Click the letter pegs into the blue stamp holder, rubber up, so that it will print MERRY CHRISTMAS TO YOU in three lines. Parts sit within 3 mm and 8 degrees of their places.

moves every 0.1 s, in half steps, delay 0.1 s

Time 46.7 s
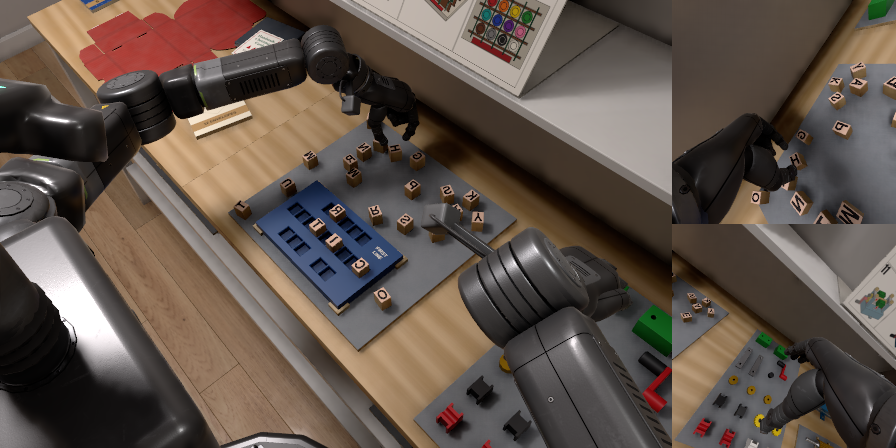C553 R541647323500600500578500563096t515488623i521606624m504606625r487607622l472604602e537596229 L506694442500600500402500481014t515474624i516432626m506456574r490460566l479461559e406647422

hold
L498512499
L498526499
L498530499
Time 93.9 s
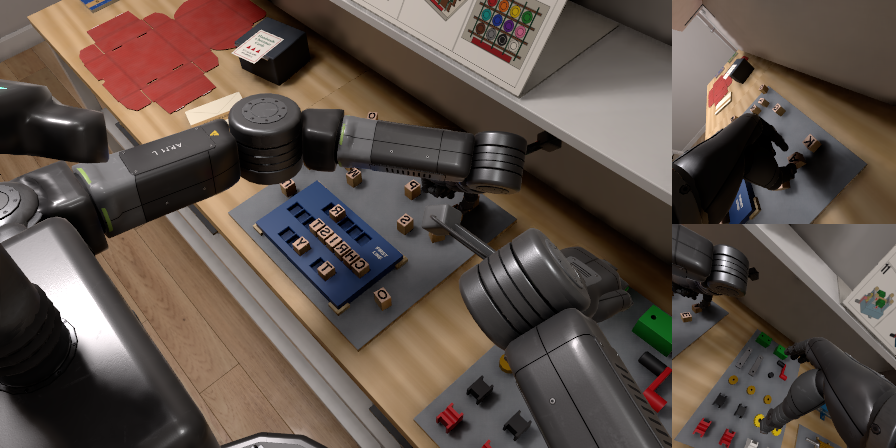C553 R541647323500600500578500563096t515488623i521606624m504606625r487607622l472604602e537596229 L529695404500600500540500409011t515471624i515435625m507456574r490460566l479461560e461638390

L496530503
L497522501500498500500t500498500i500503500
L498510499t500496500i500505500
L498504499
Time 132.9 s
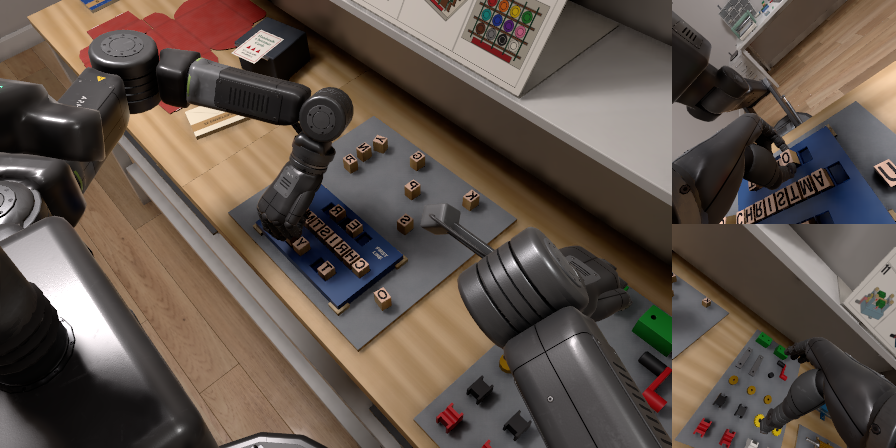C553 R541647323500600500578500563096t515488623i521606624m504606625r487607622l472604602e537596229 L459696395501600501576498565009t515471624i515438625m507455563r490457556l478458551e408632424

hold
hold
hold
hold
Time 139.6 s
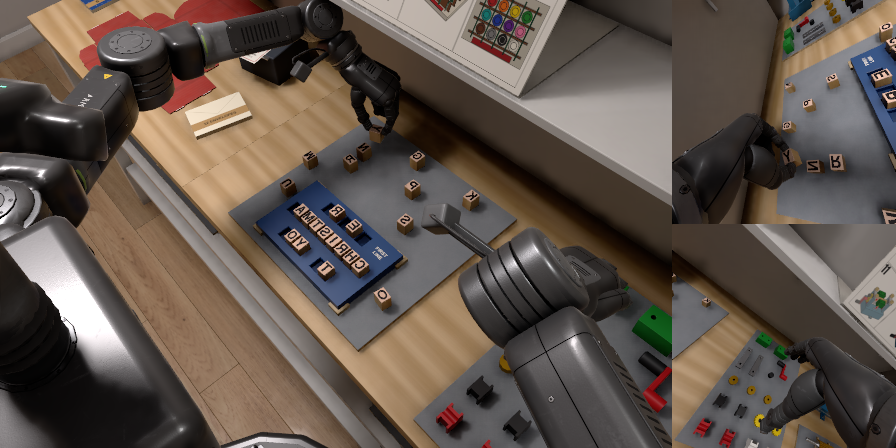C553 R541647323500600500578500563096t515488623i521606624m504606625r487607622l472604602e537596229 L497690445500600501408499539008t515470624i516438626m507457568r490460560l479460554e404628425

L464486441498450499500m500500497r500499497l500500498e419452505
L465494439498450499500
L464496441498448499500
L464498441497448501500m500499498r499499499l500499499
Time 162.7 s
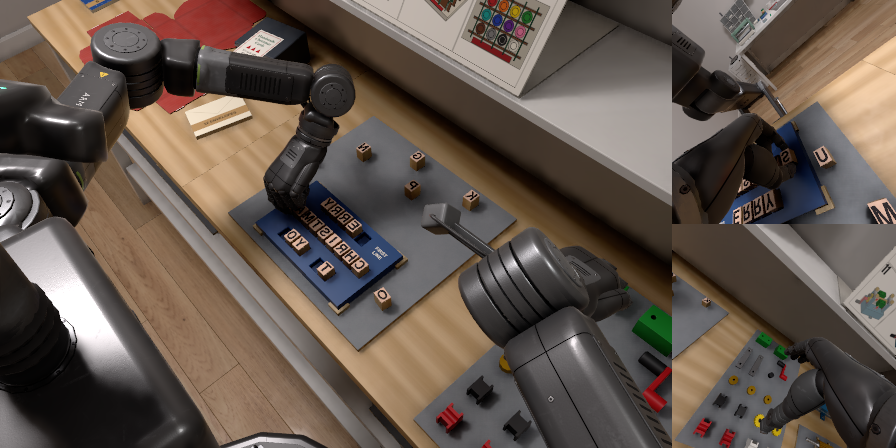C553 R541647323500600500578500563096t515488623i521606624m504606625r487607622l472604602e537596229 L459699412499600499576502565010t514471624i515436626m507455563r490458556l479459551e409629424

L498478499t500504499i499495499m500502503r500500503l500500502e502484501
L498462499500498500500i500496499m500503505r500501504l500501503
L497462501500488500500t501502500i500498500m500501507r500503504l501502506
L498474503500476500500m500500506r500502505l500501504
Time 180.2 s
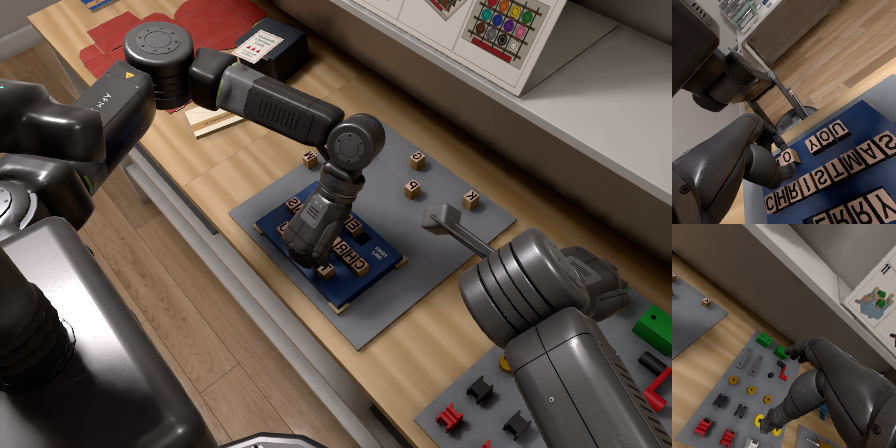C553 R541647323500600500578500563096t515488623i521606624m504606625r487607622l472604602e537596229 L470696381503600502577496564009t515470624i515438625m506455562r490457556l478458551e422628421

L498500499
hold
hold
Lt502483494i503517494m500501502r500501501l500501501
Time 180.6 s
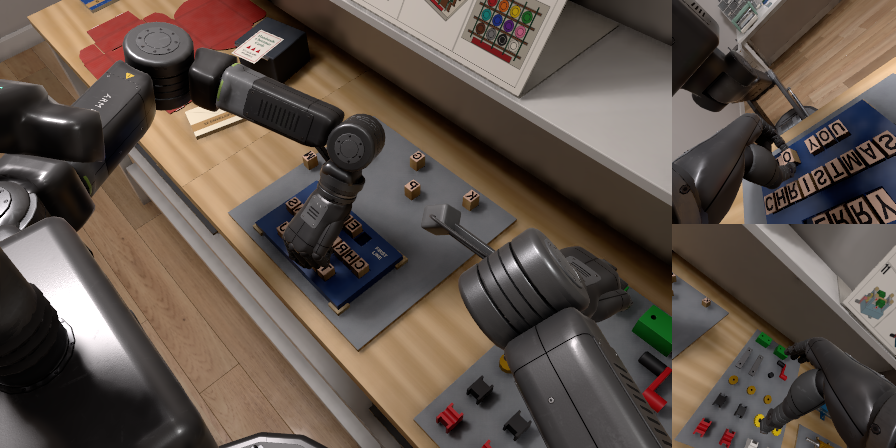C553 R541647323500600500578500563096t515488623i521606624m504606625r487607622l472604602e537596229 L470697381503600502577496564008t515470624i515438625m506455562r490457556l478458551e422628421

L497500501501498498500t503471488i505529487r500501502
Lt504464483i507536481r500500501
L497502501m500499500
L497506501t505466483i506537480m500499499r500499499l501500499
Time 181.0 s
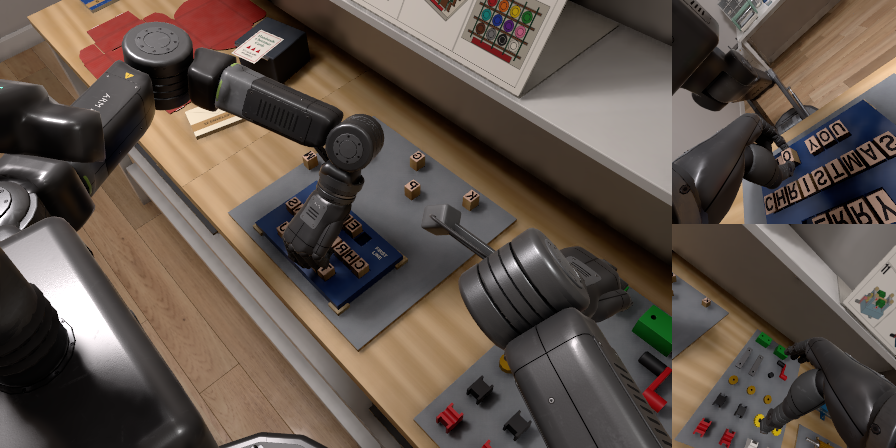C553 R541647323500600500578500563096t515488623i521606624m504606625r487607622l472604602e537596229 L470697381504600503576495565005t515467623i517438625m506456564r490457557l478459552e422628421

L497510501
L497514501
L497518501
L497516501
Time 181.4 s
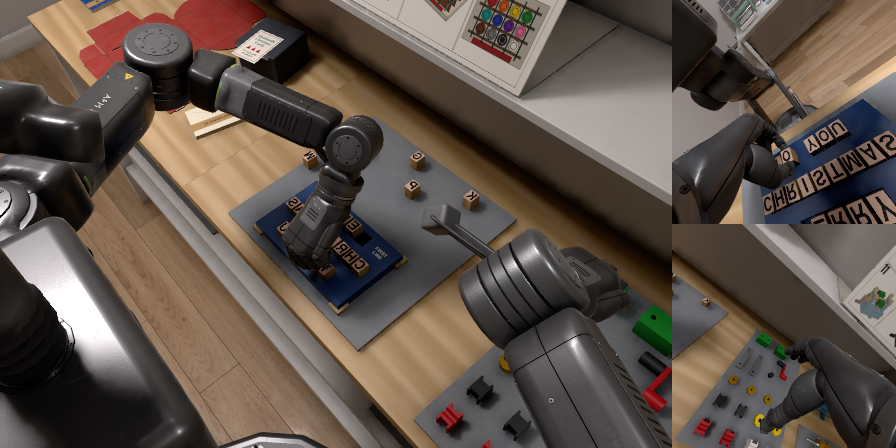C553 R541647323500600500578500563096t515488623i521606624m504606625r487607622l472604602e537596229 L470698381504600503576495565006t515467623i516438625m506455563r490457556l479459551e422629421

L497516501
hold
L496512500
hold
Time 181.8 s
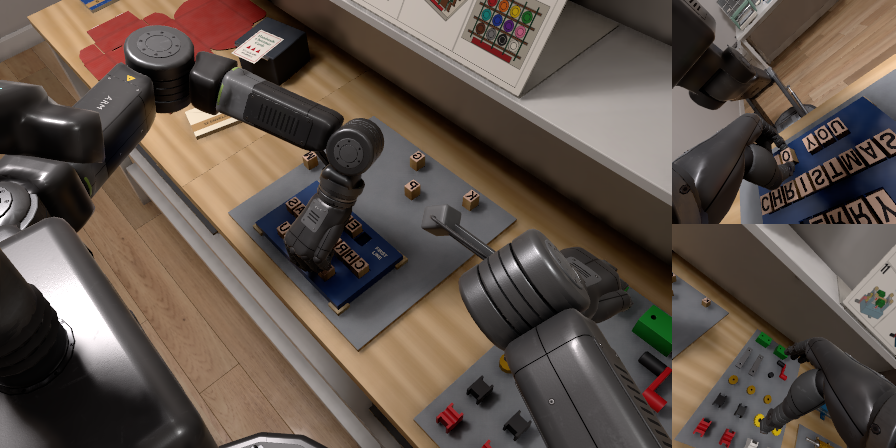C553 R541647323500600500578500563096t515488623i521606624m504606625r487607622l472604602e537596229 L470699381504600503576495565006t514468623i516438625m506455563r490457556l479459551e422629421

hold
L497506501t505472489i505528487
L497500501t501490497i501510497
Lt500501500i500499500
Lt500501500i500499500
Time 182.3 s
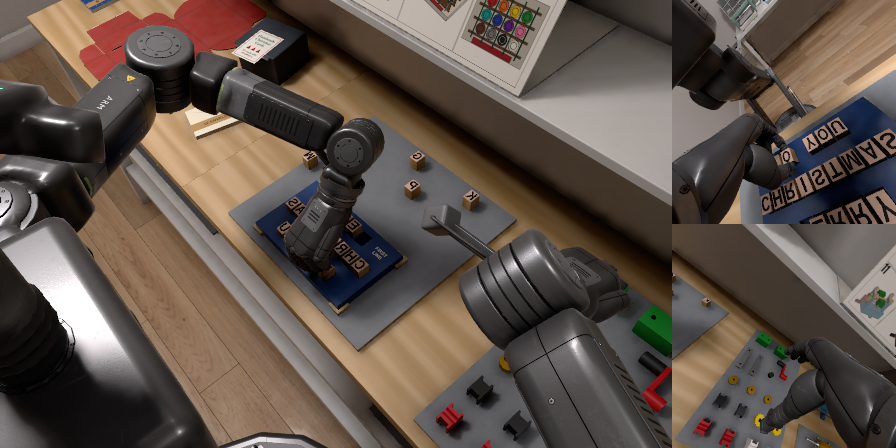C553 R541647323500600500578500563096t515488623i521606624m504606625r487607622l472604602e537596229 L470699381504600503576495565008t514469624i515437625m506455563r490457556l479459551e422629421

Lt500501500i500499500
L498496499t500502500i500498500
L498478499t500503500i500497500e502484501
L497462501500498500500t500501500i500499500e495474504
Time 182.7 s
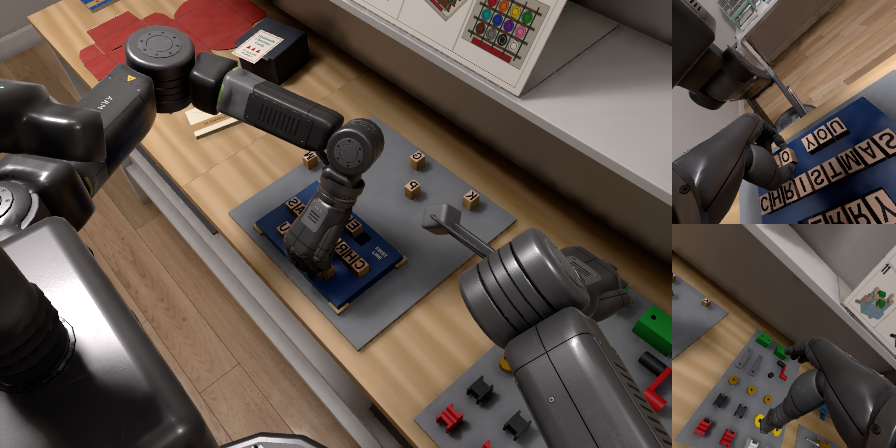C553 R541647323500600500578500563096t515488623i521606624m504606625r487607622l472604602e537596229 L470698381504600503576495565012t514472624i515434626m506455563r490457556l479459551e422628421

L497462514500490500500t501500500i500501500m500500502r500501502l500501501
L496474532498478499500i500501500m500501506r500500504l501503503
L495482559498460499500m500501504r500501504l500502505
L492488580497444501500t500500501m500501507
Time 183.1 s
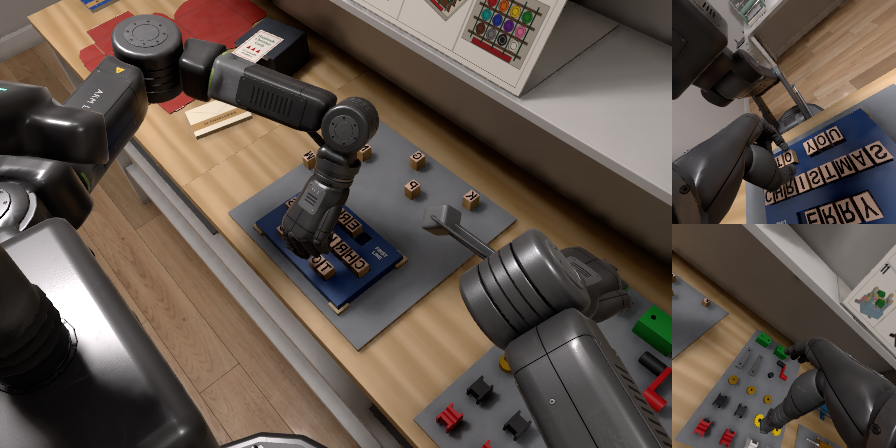C553 R541647323500600500578500563096t515488623i521606624m504606625r487607622l472604602e537596229 L470692387504600503565495575012t515472624i516434626m506456567r490457560l479461554e416625423

L491490603497428501500r500503504l500500503e425496515
L490492616498416499500m500500505r500502504e420496513
L489494627498410499500r500501504l500500502e422498509
L487498626497412501500m500500502e435504505
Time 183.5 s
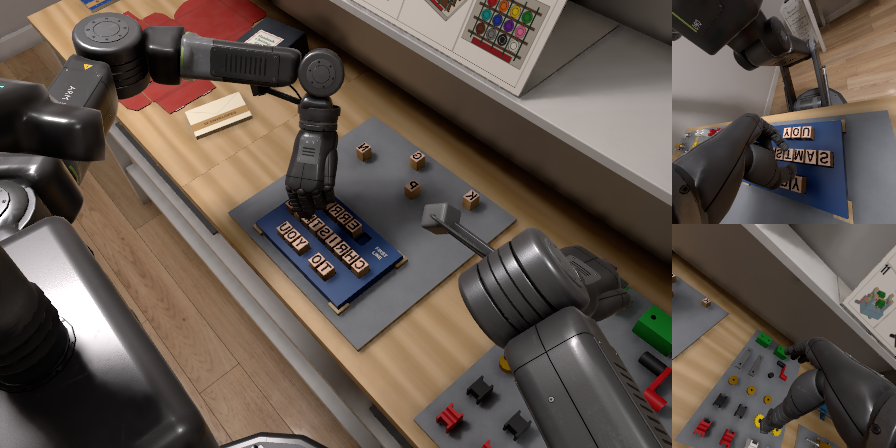C553 R541647323500600500578500563096t515488623i521606624m504606625r487607622l472604602e537596229 L468690410502600502515497599012t515472625i516434626m506456573r490460564l479461557e401625426

L489502622497414501500r500500502l500500502e446506502
L491504619498416499500m500500501e456506501
L493506604498426499500l501500502e466506499
L493504583500440500500e479504500
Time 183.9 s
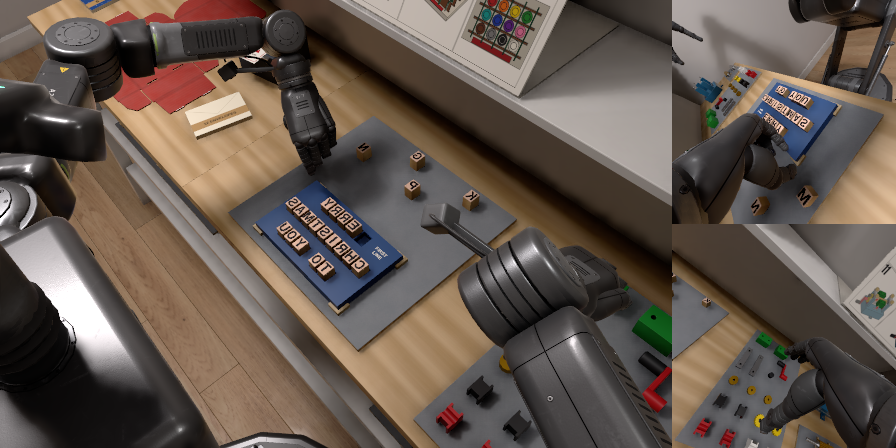C553 R541647323500600500578500563096t515488623i521606624m504606625r487607622l472604602e537596229 L466691434501600500458500591012t515472625i516434626m506457574r490460566l478461559e392626426

L496508553500460500500
L497508530500478500500
L498510512500490500500
L501506503
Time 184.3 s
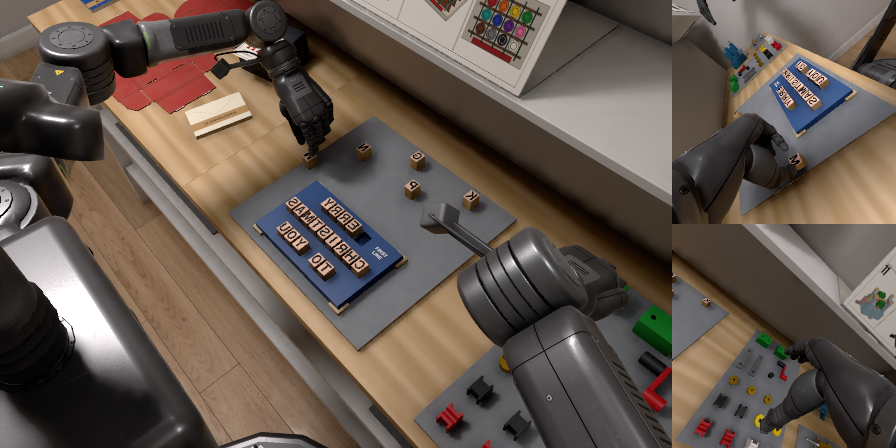C553 R541647323500600500578500563096t515488623i521606624m504606625r487607622l472604602e537596229 L465694442500600500441500581012t515472625i516434626m506456574r490460566l479461560e391628426

hold
hold
hold
hold
hold
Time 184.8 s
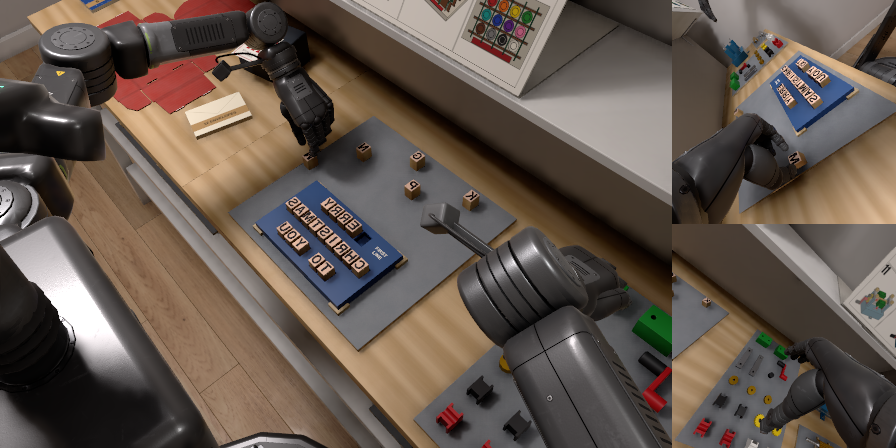C553 R541647323500600500578500563096t515488623i521606624m504606625r487607622l472604602e537596229 L465694442500600500441500581012t515472625i516434626m506456574r490460566l479461560e391628426

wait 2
L502510497
L502524497
L500528496
L499522497t501496500i500503500
L499512497t500494500i500505500
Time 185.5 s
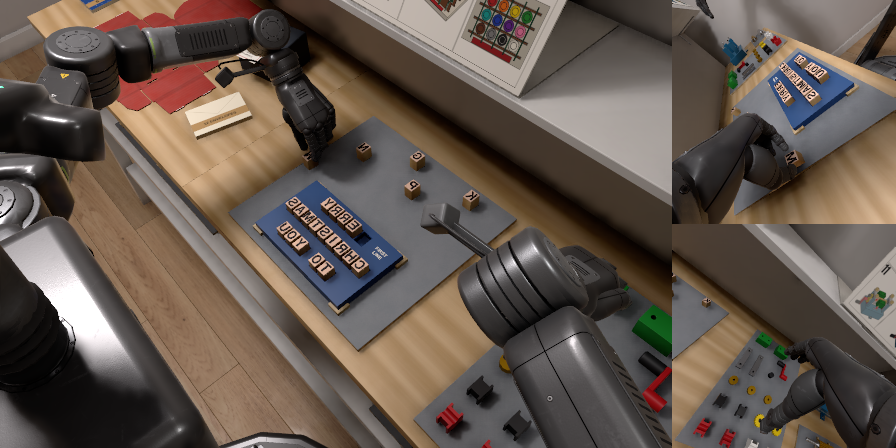C553 R541647323500600500578500563096t515488623i521606624m504606625r487607622l472604602e537596229 L466699442500600500441500581012t515472625i516434626m506456574r490460566l479461560e392630426

L498504499502500501500i500505500
Lt500495500i500506500
Lt500497499i500504499
Lt501493497i501507497m500500498r500500498l500500498
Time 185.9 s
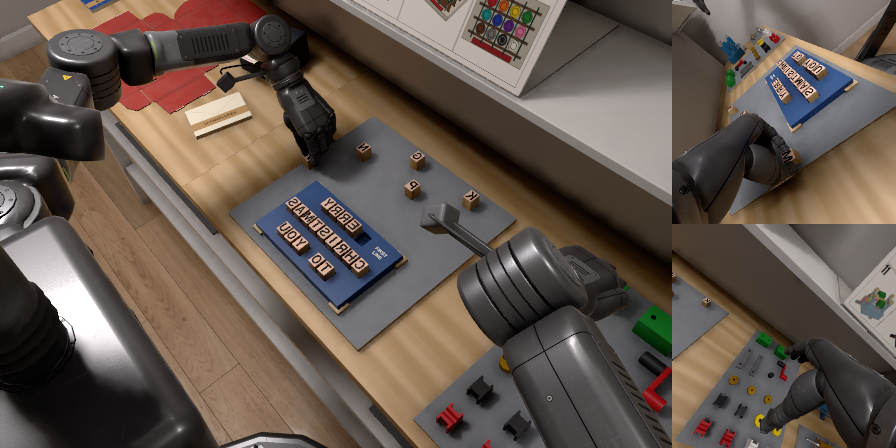C553 R541647323500600500578500563096t515488623i521606624m504606625r487607622l472604602e537596229 L466700442500600500441500581006t515468625i515438626m506456574r490460566l479461560e392630425

L499496497t501490497i501509497m500500497r500500497
L499482497l501500497
L499468497i501509498m500500497r500500497l501500497
L501466498500494500500m500500497r500500497
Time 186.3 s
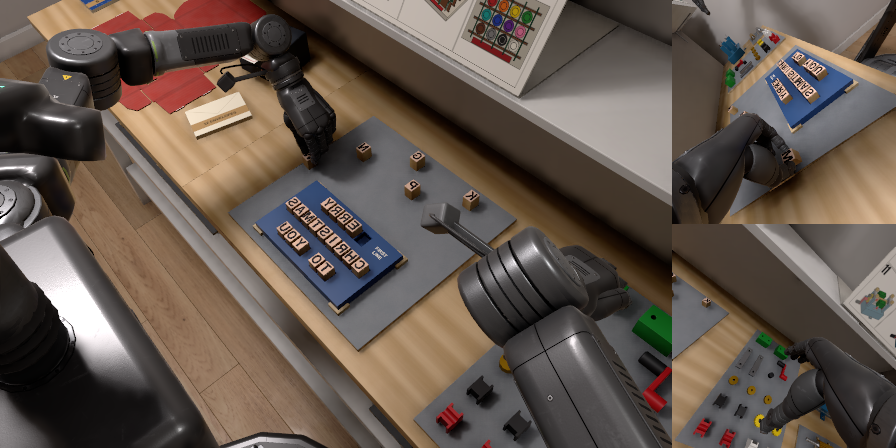C553 R541647323500600500578500563096t515488623i521606624m504606625r487607622l472604602e537596229 L466698442500600500441500581005t515467624i515439626m506456571r491460563l479461557e391629426

L502476497500486500500m500500497l500500497
L507486492500468500500m500500497r499500497e469486499
L513492489500448500500e458484497
L517492486500428500500m500500497r500499497l500499498e448484494
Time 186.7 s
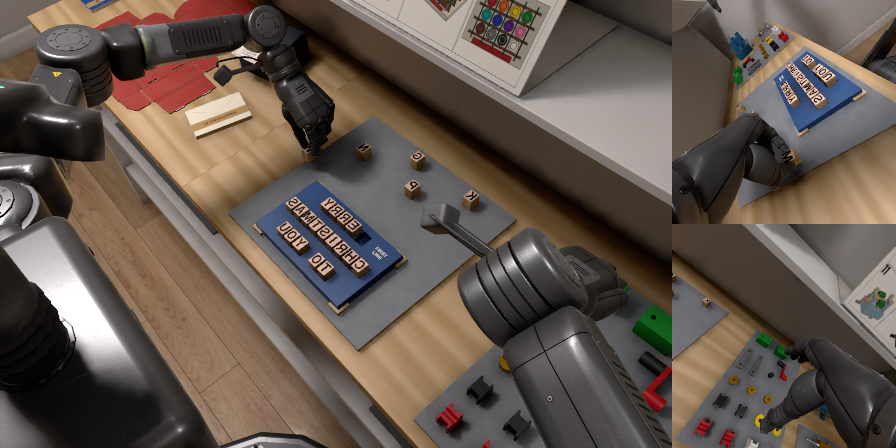C553 R541647323500600500578500563096t515488623i521606624m504606625r487607622l472604602e537597229 L467694441499600500429499570005t515468625i515439626m507456568r490460560l479461554e386627425

L518490485501418498500e445482492
L516492484501420498500m500500497r500499498l500499498e452472492
L516494484501424498500e469472494
L517494486501430498500e486472497
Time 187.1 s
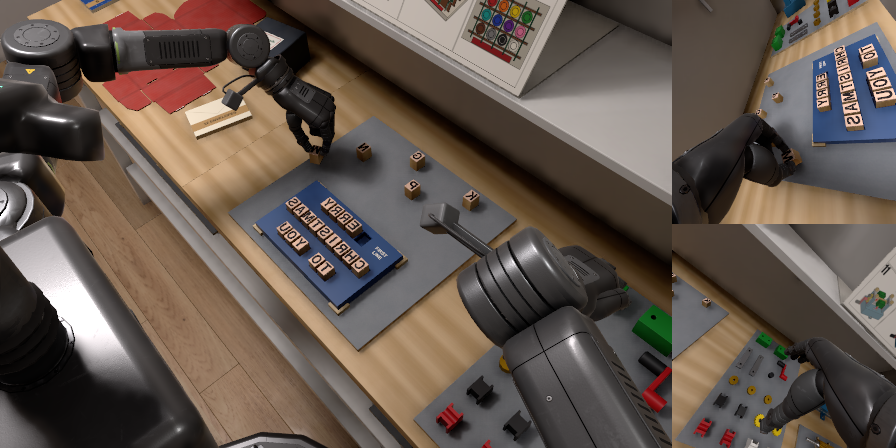C553 R541647323500600500578500563096t515488623i521606624m504606625r487607622l472604602e537596229 L470693439499600500403499524005t515467625i515439626m507456565r490459557l479460552e377622424

L515496485498436499500m500499498r500499499l500499499
L514498487498440499500
L514498487500440500500e506508501
L515500485500434500500r499498499l500499500e508528502
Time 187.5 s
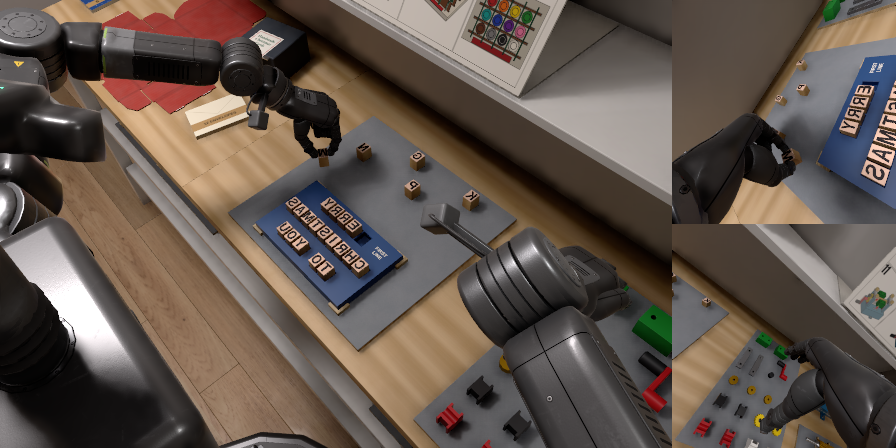C553 R541647323500600500578500563096t515488623i521606624m504606625r487607622l472604602e537596229 L473693436499600500402499480005t515467625i515439626m507455563r490458556l478459551e377619424

L516500488501430498500e514542503
L517502489501424498500e536536506
L518504487502418501500
L519502486503424499500
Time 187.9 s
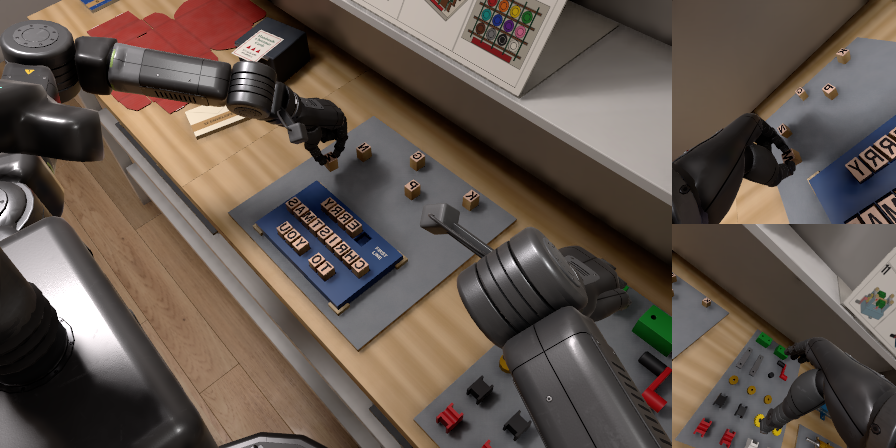C553 R541647323500600500578500563096t515488623i521606624m504606625r487607622l472604602e537596229 L477694434500600499424499435005t515467625i515439626m507455563r490457556l478458551e383626425

L516502488503434499500
L509508491500452500500
L506516494500470500500
L502520497500486500500
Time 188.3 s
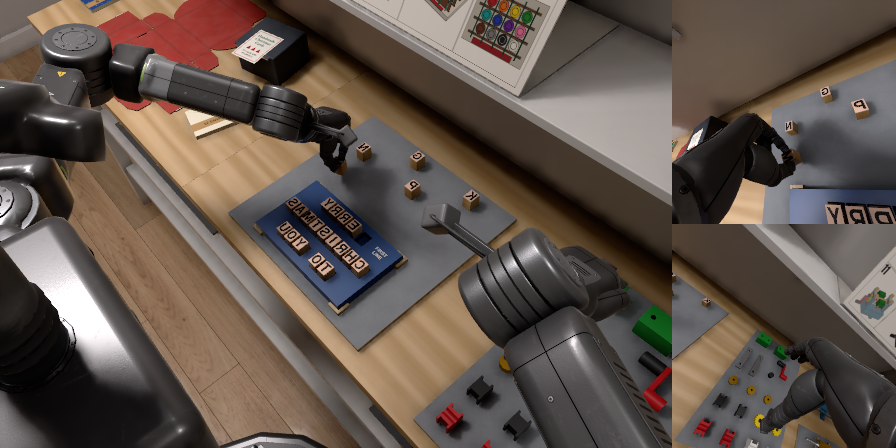C553 R541647323500600500578500563096t515488623i521606624m504606625r487607622l472604602e537596229 L480695432500600500456500410005t515467625i515439626m507455563r490457556l478458551e393629426

L499520497
L498516499
L498510499
L498506499
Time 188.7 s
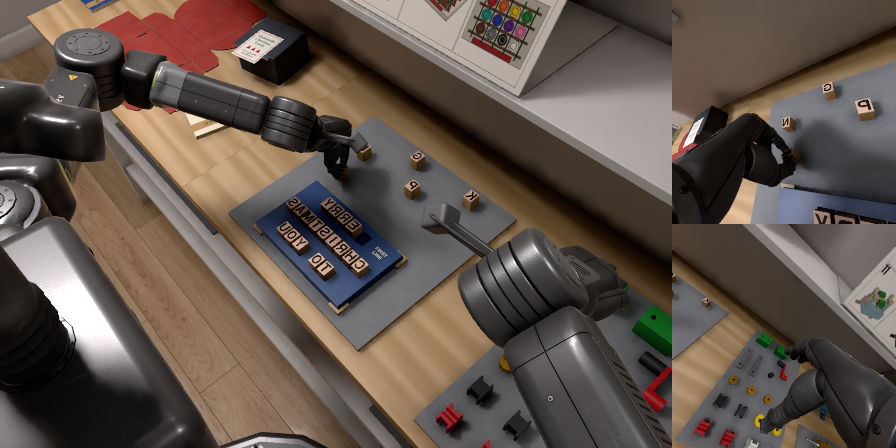C553 R541647323500600500578500563096t515488623i521606624m504606625r487607622l472604602e537596229 L480699432500600500460500408005t515467625i515439626m507455563r490457556l478458551e394631426

hold
hold
L499500497e504494500
L499502497t500493498i501507498
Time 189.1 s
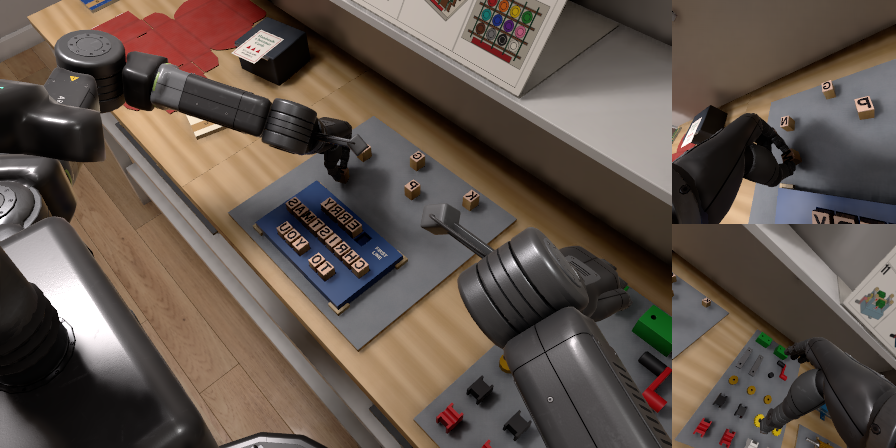C553 R541647323500600500578500563096t515488623i521606624m504606625r487607622l472604602e537596229 L480700432500600500459500409005t515468625i515439626m507455563r490457556l478458551e395631426

Lt500498499i500502499
Lt500501500i500499500
Lt500501500i500499500
Lt501502500i500498500
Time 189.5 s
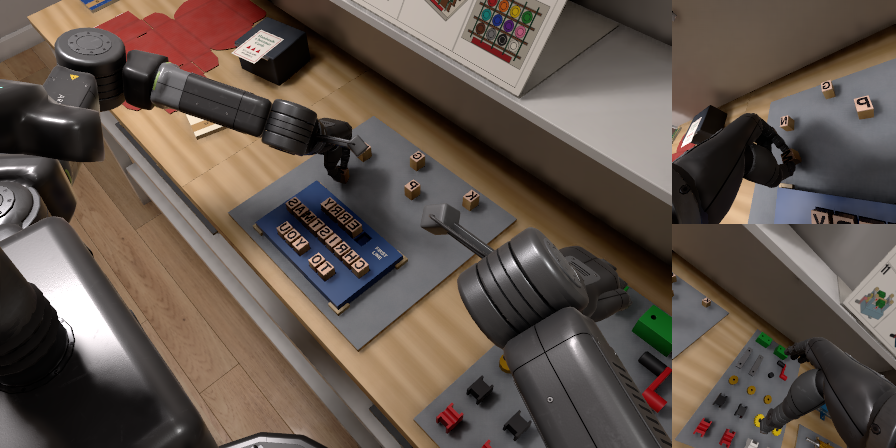C553 R541647323500600500578500563096t515488623i521606624m504606625r487607622l472604602e537596229 L480700431500600500459500409007t515469624i515438626m507455563r490457556l478458551e395630426

Lt501503500i500498500
Lt500506500i499494500m500500502r500501501l500501501
Lt500504500i500495500r500501502l500500503
Li500497500m500501507r500502506l500501504
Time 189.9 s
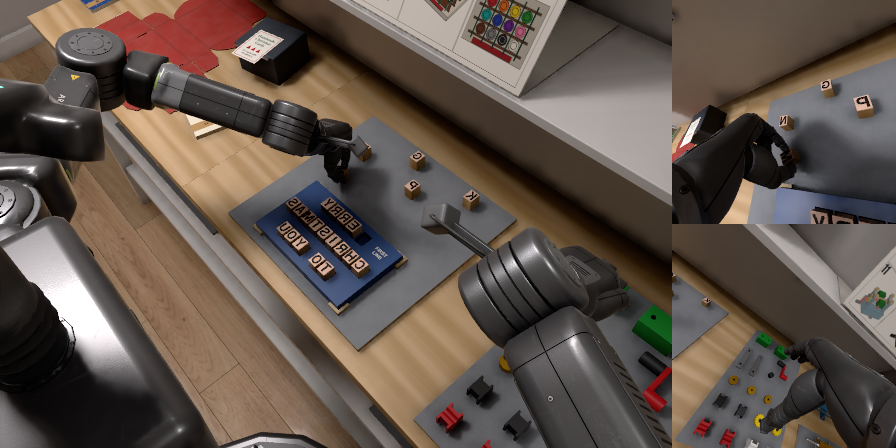C553 R541647323500600500578500563096t515488623i521606624m504606625r487607622l472604602e537596229 L480701431500600500459500409013t515473625i515434626m507455563r490457556l478458551e395630426

Lm500503506r500501504l501502506
Lm500502505r500501507
Lm500501504r500501505l501501502
L500496500r500501503l500500502
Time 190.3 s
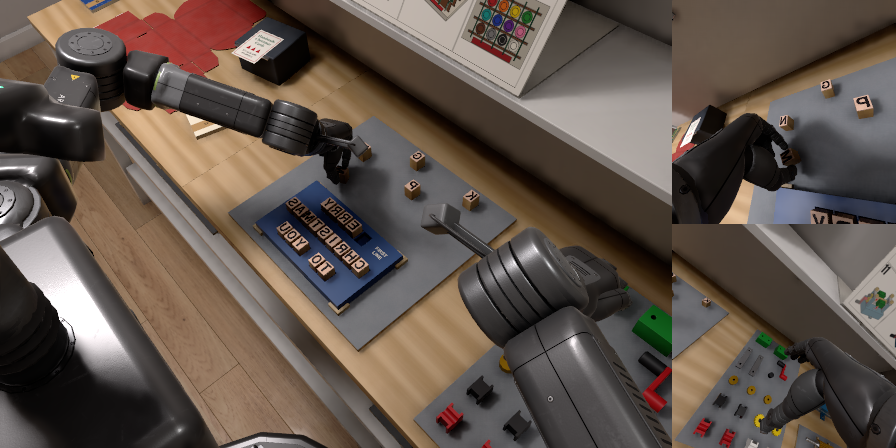C553 R541647323500600500578500563096t515488623i521606624m504606625r487607622l472604602e537596229 L480701431500600500459500409014t515474624i515432626m507458570r490459563l478461558e395630426

L498490499r500500502
L498480499m499499502
L498468499l501500501
L500460500500502500500
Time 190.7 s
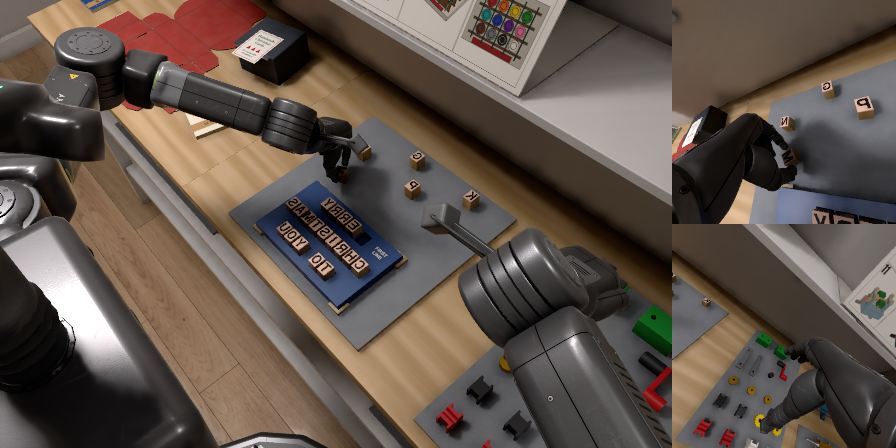C553 R541647323500600500578500563096t515488623i521606624m504606625r487607622l472604602e537596229 L480698431500600500460500409014t515474624i515432626m506457573r490460566l478460559e394629426

L498466499500510500500m500499501
L498476499500522500500
L498484499500542500500m500500501
L499486497500560500500
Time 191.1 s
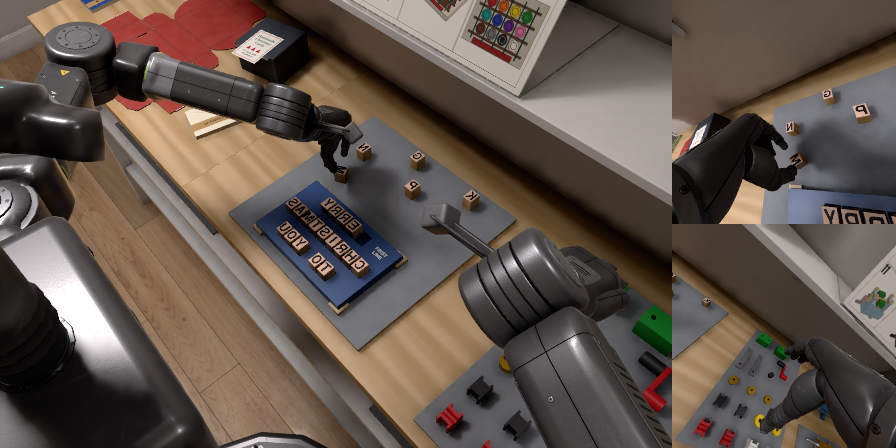C553 R541647323500600500578500563096t515488623i521606624m504606625r487607622l472604602e537596229 L480693432500600500450500414015t515474624i515432626m506456574r490459566l479460559e390627426

L498490499500576500500e452484496
L498492499500586500500
L498494499500584500500e468482496
L500496500498578499500
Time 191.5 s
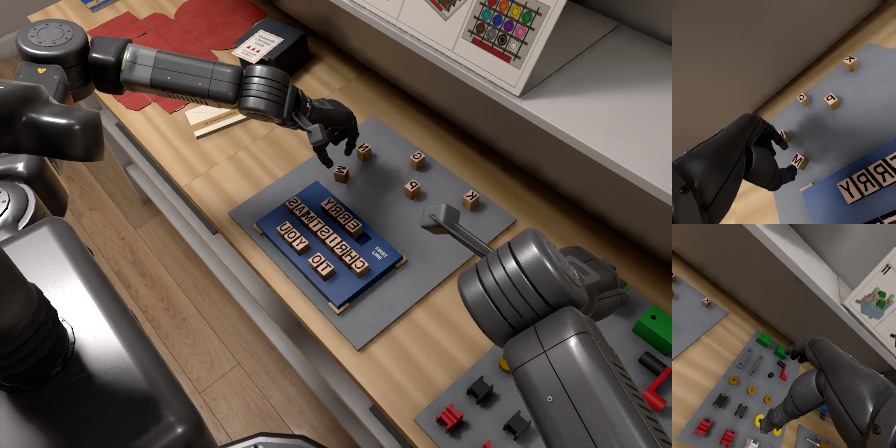C553 R541647323500600500578500563096t515488623i521606624m504606625r487607622l472604602e537596229 L480691431499600500413499451015t515474624i515432626m506457574r490459566l479460559e382624425

L502498501499574497500
L500500500501570498500
L500502500501568498500
L501504498500566500500
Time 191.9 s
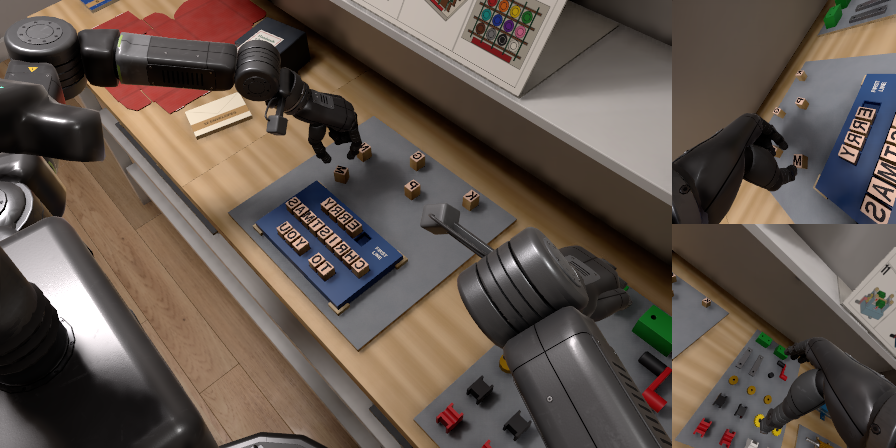C553 R541647323500600500578500563096t515488623i521606624m504606625r487607622l472604602e537596229 L480691431499600500400499500015t515474624i515432626m506457574r490459566l479460559e382624425

L501504498498562499500
L500504496498546499500
L499506497501530498500
L499506497
